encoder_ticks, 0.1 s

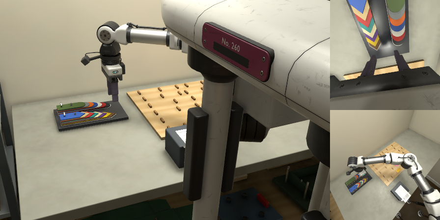R joints 27 97 -90 81 97 -91 -35, 815 139 77, 0 0 -100, 100 -2 0, 50. Torso joints 614. Base. Camera -343 438 620, 82 -35 -45, -39 -92 1
2355,3156,1021,2968,3152,1013,1654,50,614,0,0,2048

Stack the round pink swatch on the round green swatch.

2454,3157,1029,3056,3158,1012,1642,50,614,0,0,2048
